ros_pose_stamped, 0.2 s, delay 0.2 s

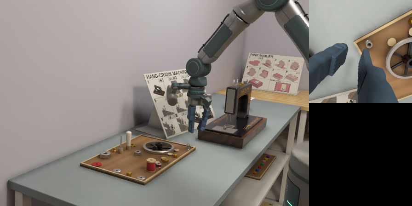R 489 -282 86, 2 1 -100, 93 37 2, 24. Base. Camera 498 1157 521, 10 -97 -23, -99 -11 5
pose: {position: {x: 0.4890, y: -0.2815, z: 0.0862}, orientation: {x: 0.563, y: 0.827, z: 0.009, w: 0.005}}
gripper: {position: 0.0237}
base: {forward: 0.0000, left: 0.0000, turn_left: 0.000}

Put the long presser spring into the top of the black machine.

pose: {position: {x: 0.5093, y: -0.2585, z: 0.0530}, orientation: {x: 0.537, y: 0.844, z: 0.002, w: -0.002}}
